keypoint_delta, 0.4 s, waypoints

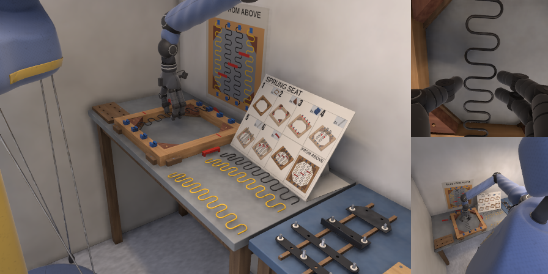R -138 615 1462, 1 100 1, 58 0 -82, 52, tips 0 -38 176, 15 37 178, -15 37 178. Base. Camera 696, 0 45 89, 100 0 0

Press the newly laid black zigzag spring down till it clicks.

R501495500496501504502501497t500498500i500501500m500501500 B500500500
